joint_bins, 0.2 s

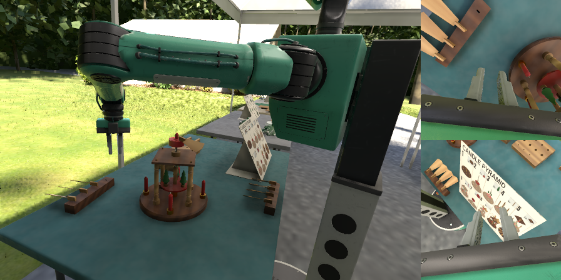R joints 108 109 -92 117 125 -87 -60, 363 -486 427, 21 59 -78, 95 -32 1, 28. L joints 93 50 -112 86 94 -73 0, 631 367 196, -4 3 -100, -58 -82 0, 22. Torso joints 702. Base. Camera -106 807 515, 55 -78 -30, -80 -59 8

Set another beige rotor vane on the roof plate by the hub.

127 129 127 128 127 129 127 66 119 118 125 100 137 135 160 50 131 128 128 128
